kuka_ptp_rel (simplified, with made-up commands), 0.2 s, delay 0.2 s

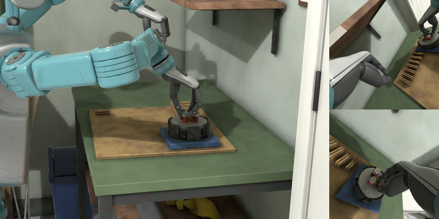R joints 136 64 -110 123 67 -83 84, 546 -310 104, 0 0 -100, 91 -41 0, 8, tips 15 36 124, 24 58 125, 6 59 125. L joints 145 26 -111 89 -72 44 -158, 622 25 236, 13 -12 -98, -73 66 -17, 1, tips 16 -35 124, 16 -59 125, 7 -43 74. Torso joints 140. Base. Camera -154 -1614 561, 42 86 -29, 90 -44 1

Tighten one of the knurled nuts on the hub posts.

R: PTP_REL {A1 -0.54, A2 -4.85, A3 -0.05, A4 -2.88, A5 2.30, A6 -7.05, A7 12.45}
R: GRIP(0.0)
L: PTP_REL {A1 0.08, A2 -0.03, A3 0.04, A4 -0.03, A5 0.04, A6 0.07, A7 0.01}
L: GRIP(1.4)
